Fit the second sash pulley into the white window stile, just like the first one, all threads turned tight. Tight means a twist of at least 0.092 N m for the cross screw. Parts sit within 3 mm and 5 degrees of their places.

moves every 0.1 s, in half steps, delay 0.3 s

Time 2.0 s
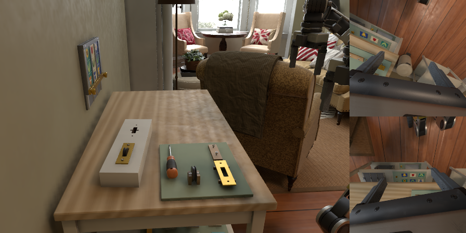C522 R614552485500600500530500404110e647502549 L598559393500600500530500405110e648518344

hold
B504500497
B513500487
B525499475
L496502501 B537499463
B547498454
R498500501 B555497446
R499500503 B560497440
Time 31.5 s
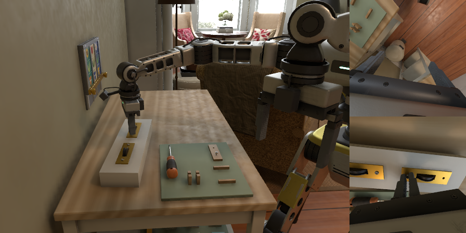C522 R462603466500600500481500598008e524537499 L551559357500600500559500419110e615518327

R497504499500614500500
R497504499498614501500
R497504499498614501500
R497504499500614500500
R499502498500612500500
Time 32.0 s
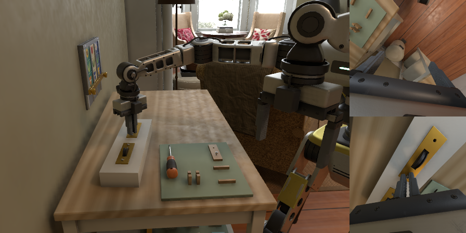C522 R462603466500600500577500564008e524536499 L551559357500600500559500419110e615519327

R500504500500612500500
R500504500498606501500
R500502500498566501500
R500502500500524500500
hold
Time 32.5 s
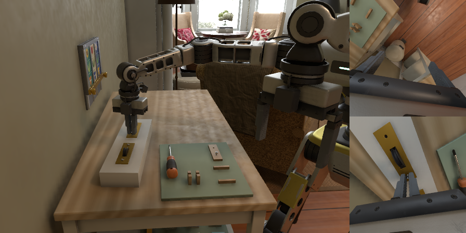C522 R462603466500600500593500464008e524537499 L551559357500600500559500419110e615519327

hold
R500502500499500498510
R500502500499500498509
hold
hold
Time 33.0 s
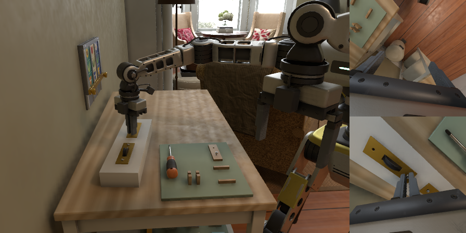C522 R462603466499600500579500438008e524537500 L551559357500600500559500419110e615519327

R500500500500492500500
R498498501501452502500
R498496501501410502500e498494501
R500496500500392500500
R499498498500388500500
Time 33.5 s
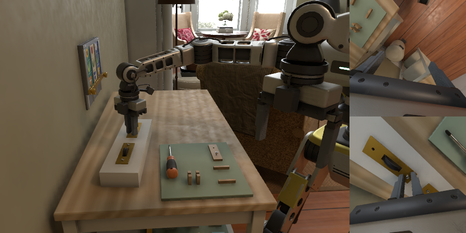C522 R462604466500600500580499440017e524537499 L551559357500600500559500419110e615519327

R499500498500388500500
R500500500500388500500
R500500500500388500500
R500502500500388500500
R500500500500386500500
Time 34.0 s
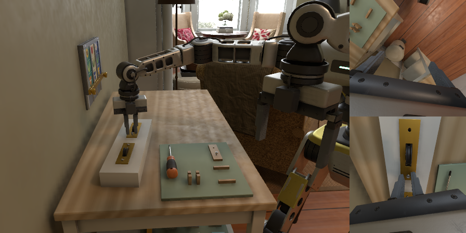C522 R461603466500600500595500533017e524537499 L551559357500600500559500419110e615518326

R500500500501386502500
R500500500501388502500e499494503
R500500500500388500500
R502498499500388500500
R502500499500388500500
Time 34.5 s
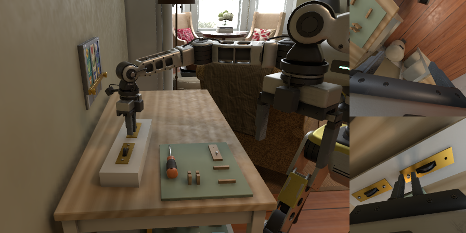C522 R461603465500600500516500599017e524538499 L551559357500600500559500419110e615518326

R500502500500388500500
R500502500500386500500
R500500500500386500500
R501498502500388500500
R500500500500388500500
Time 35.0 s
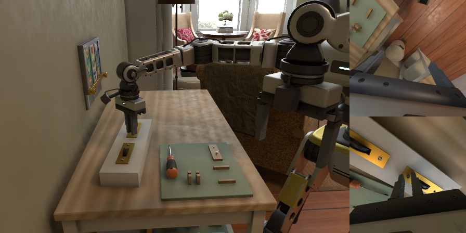C522 R462603465500600500421500562017e524537500 L551559357500600500559500419110e615518327

R500500500500388500500e500496500
R500500500500388500500
R500500500500386500500
R500500500500386500500
R500500500500388500500
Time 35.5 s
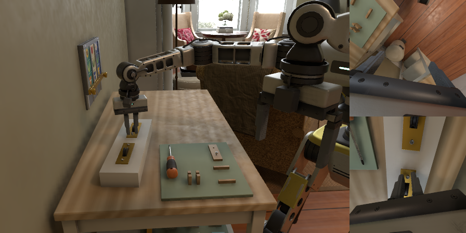C522 R462603466500600500408500460017e524538500 L551559357500600500559500419110e615519327

R500500500500388500500
R499500503500396500500
R498500501500436500500
R500500500500478500500
hold
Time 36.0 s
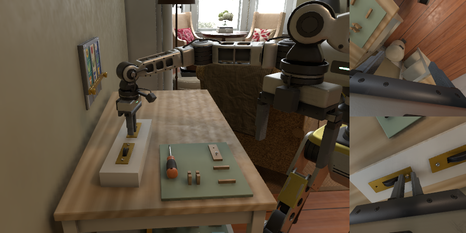C522 R462603466500600500491500400017e524538500 L551559357500600500559500419110e615519327

hold
R500500500500500500483
hold
hold
hold
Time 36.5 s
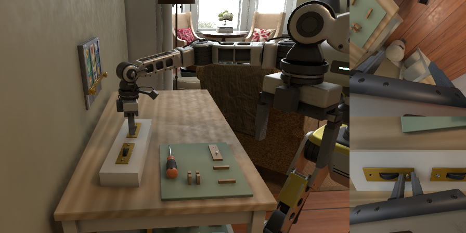C522 R462603466500600500520500402017e524539500 L551559357500600500559500419110e615519327

R500500500500508500500
R500500500500548500500
R500500500500590500500e497492499
R499500498500608500500
R501500497500612500500
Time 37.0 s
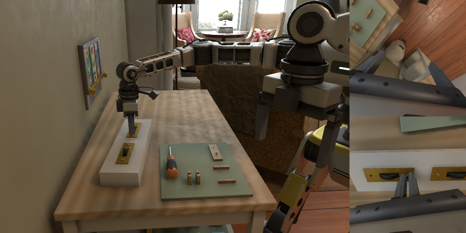C522 R462603466500600500513500401007e524539500 L551559357500600500559500419110e615519327

R501500497500612500500
R501500497500612500500
R501500497500612500500
R499500498498612501500
R499500498498614501500
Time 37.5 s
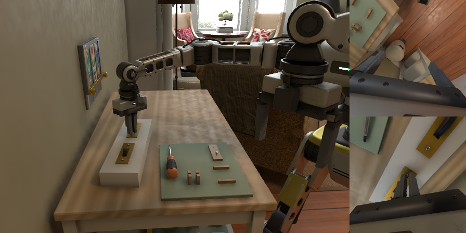C522 R462603466500600500422500438007e524538500 L551559357500600500559500419110e615519327

R499500498500614500500e499496498
R499500498500612500500
R499500496500612500500
R499500498500612500500
R499500498498612501500
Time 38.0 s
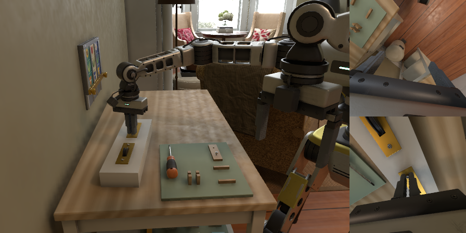C522 R462603466500600500408500539007e524538500 L551559357500600500559500419110e615518327

R499500498498612501500e499492503
R499500498500612500500
R497500499500614500500
R497500499500614500500
R497500499500612500500
